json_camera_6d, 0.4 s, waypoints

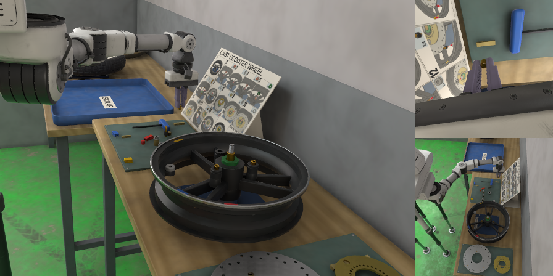R -98 -123 1433, -8 91 40, -86 14 -49, 11. Base. Camera 541, 8 -91 -40
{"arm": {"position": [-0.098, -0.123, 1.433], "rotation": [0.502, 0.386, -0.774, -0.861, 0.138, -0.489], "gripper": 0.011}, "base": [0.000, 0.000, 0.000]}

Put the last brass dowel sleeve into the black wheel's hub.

{"arm": {"position": [-0.073, -0.125, 1.343], "rotation": [0.507, 0.381, -0.773, -0.858, 0.136, -0.495], "gripper": 0.000}, "base": [0.000, 0.000, 0.000]}
